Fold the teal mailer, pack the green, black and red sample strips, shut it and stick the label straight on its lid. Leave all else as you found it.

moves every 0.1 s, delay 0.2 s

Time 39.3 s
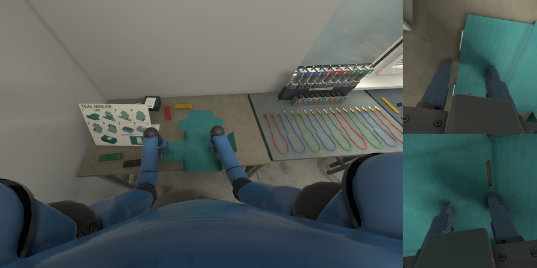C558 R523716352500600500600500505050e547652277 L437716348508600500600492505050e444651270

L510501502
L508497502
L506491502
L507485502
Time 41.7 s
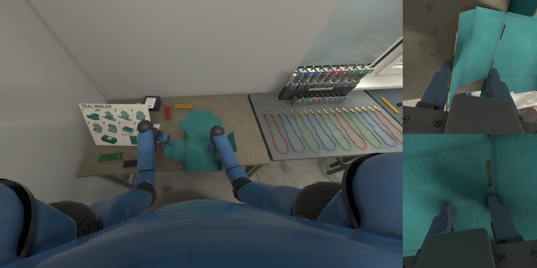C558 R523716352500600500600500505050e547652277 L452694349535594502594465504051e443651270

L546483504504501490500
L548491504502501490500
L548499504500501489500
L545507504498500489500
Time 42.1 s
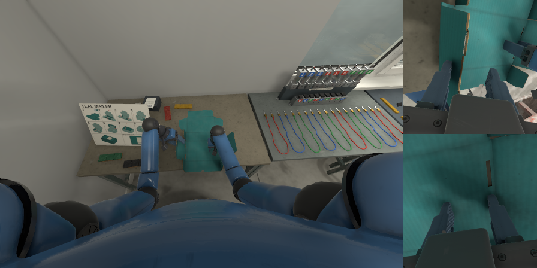C558 R523716353500600500600500505050e547652277 L473682350549587509587451500051e447652268

L538511504497500490500
L523510503498500494500
L508504503
L496496502501500503500
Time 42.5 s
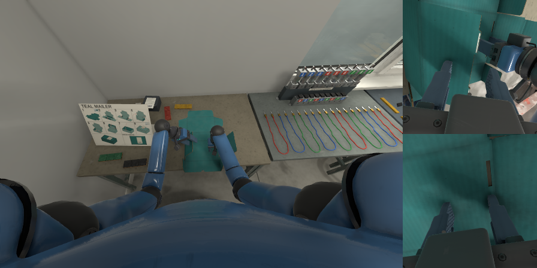C558 R523716352500600500600500505050e547652277 L490684350560580507580440500050e449652268

L489489502503500507500
L486487501504499509500
L486487501504499510500
L486488502503499509500
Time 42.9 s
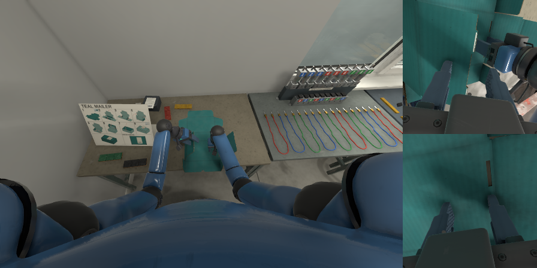C558 R523716352500600500600500505050e547652277 L489682350557582509582443499050e449652268

L486488502503499509500
L485488502503499509500
R499510499 L486489501503500509500
R497496500500497501500 L490496498503505507500
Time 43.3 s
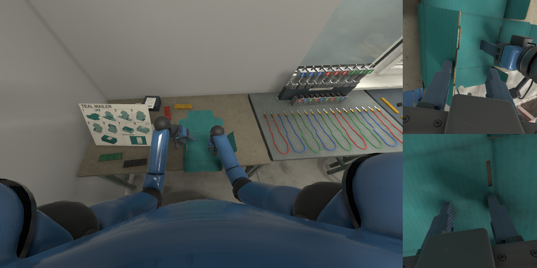C558 R523716352500600500600500505050e547652277 L483676350544588515589455498050e449652267

R494483500501494501500 L495503493502511506500
R490480501502491502500 L497505490502514506500
R487488499502488503500 L497504488503515505500
R485495499503485503500 L497505488503515505500
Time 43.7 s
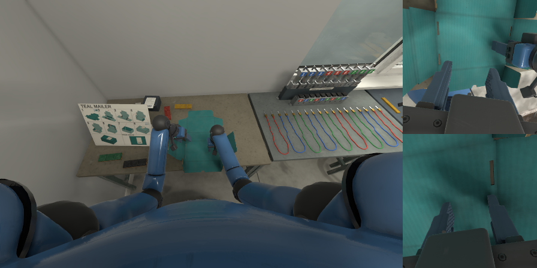C558 R522713351499600501600501509050e547652274 L478674347535592516593466489050e449652264

R483498500503484503500 L496505489503515505500
R483499501503483503500 L496506489503515505500
R483498501503483503500 L497506490503514505500
R483498500503484503500 L497505490502514505500
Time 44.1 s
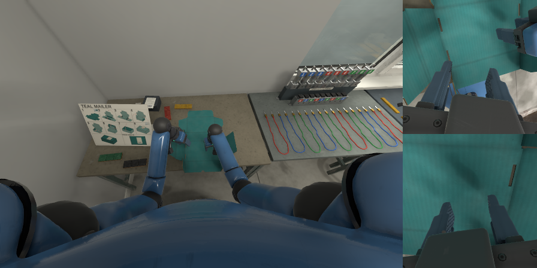C558 R515709352494600504595504530050e546652274 L477676342531594512591475466050e450653263

R483498500503484503500 L497505489502514505500
R483498500503483503500 L497505489503514505500
R483498500503483503500 L496505490503515505500
R483498500502484503500 L497505490503515505500
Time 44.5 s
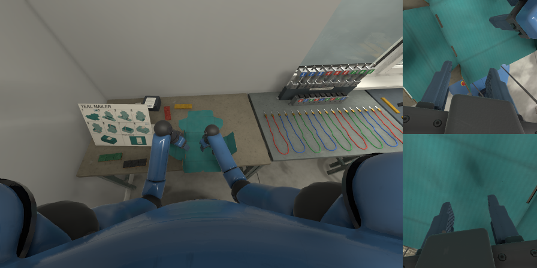C558 R507708351488599506582506557050e545652274 L476678337526596510581484444050e449654258

R483498500502484503500 L497506489503514506500
R483498500503484503500 L497505490502514506500
R483498500503484504500 L496504490502514505500
R483498499503483504500 L496505490503514505500
